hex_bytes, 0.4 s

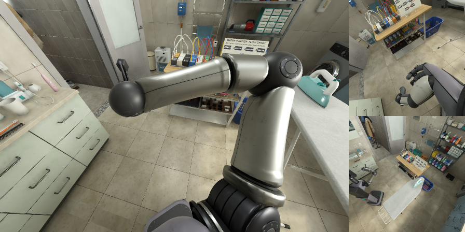R -147 280 322, -71 48 52, 70 57 44, 14, tips 14 21 91, 14 58 92, 5 37 62, -8 34 55. Base. Head -28 48. Camera 1384, 0 74 67, 100 0 0

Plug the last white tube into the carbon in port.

803805804800800800D4E800800800800800800800800800800800800E055AF695800800
